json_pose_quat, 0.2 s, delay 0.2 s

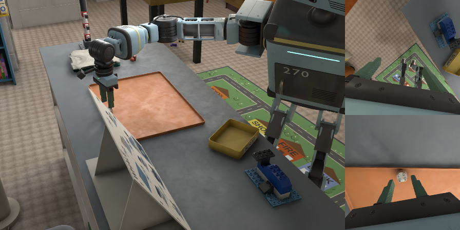R 472 -665 55, 1 1 -100, -43 -90 -1, 45. L 428 204 235, 0 0 -100, 0 -100 0, 110. Base. Camera 1421 111 780, -74 -39 -55, -46 89 0
{"right": {"position": [0.472, -0.665, 0.055], "rotation": [0.005, -0.976, 0.219, -0.005], "gripper": 0.045}, "left": {"position": [0.428, 0.204, 0.235], "rotation": [0.000, 1.000, 0.000, 0.000], "gripper": 0.110}, "base": [0.000, 0.000, 0.000]}

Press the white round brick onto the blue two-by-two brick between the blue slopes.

{"right": {"position": [0.473, -0.664, 0.031], "rotation": [0.005, -0.975, 0.220, -0.005]}}
